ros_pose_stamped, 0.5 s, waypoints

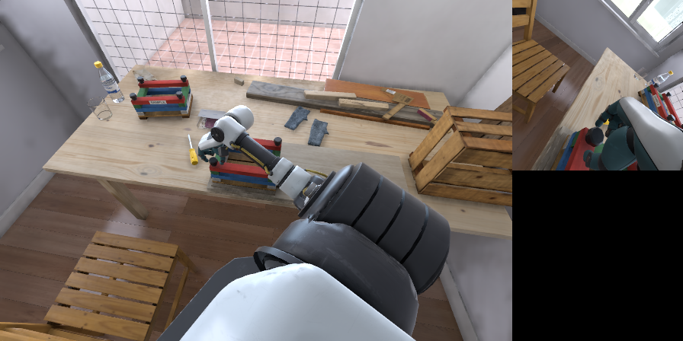R 477 -355 158, 0 -2 -100, 89 46 -1, 26, tips 15 19 124, 16 76 125, 6 43 74, -10 40 66, -21 40 59. Base. Head -51 54. Camera 37 -62 793, 37 -45 -81, -77 -64 0
pose: {position: {x: 0.4768, y: -0.3547, z: 0.1583}, orientation: {x: 0.520, y: 0.854, z: -0.008, w: 0.002}}
gripper: {position: 0.0259}
thumb: {thumb_x: 0.0153, thumb_y: 0.0185, thumb_z: 0.1242}
index: {index_x: 0.0155, index_y: 0.0756, index_z: 0.1253}
middle: {middle_x: 0.0060, middle_y: 0.0432, middle_z: 0.0740}
ring: {ring_x: -0.0098, ring_y: 0.0404, ring_z: 0.0659}
little: {little_x: -0.0211, little_y: 0.0395, little_z: 0.0592}
base: {forward: 0.0000, left: 0.0000, turn_left: 0.000}
head: {pan: -0.882, tilt: 0.939}

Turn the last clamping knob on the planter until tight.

pose: {position: {x: 0.4780, y: -0.3560, z: 0.1587}, orientation: {x: 0.021, y: 1.000, z: -0.005, w: -0.002}}
gripper: {position: 0.0257}
thumb: {thumb_x: 0.0157, thumb_y: 0.0186, thumb_z: 0.1241}
index: {index_x: 0.0155, index_y: 0.0763, index_z: 0.1254}
middle: {middle_x: 0.0060, middle_y: 0.0432, middle_z: 0.0741}
ring: {ring_x: -0.0099, ring_y: 0.0404, ring_z: 0.0657}
little: {little_x: -0.0212, little_y: 0.0388, little_z: 0.0598}
base: {forward: 0.0000, left: 0.0001, turn_left: 0.000}
